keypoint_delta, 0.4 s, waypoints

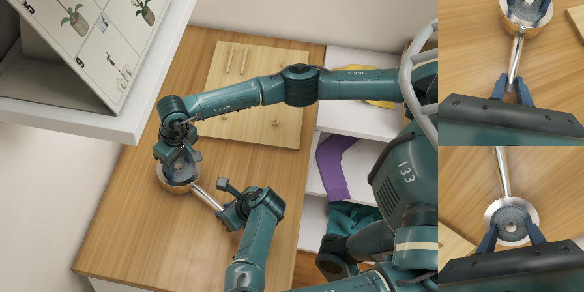R -105 1022 713, 0 100 1, -64 1 -77, 56. L 11 1055 602, -42 81 40, 69 0 73, 22. Base. Camera 1077, 0 80 61, 100 0 0

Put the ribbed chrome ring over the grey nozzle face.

R500500500455500517545500482 L500500500484500484515500516 B500500500
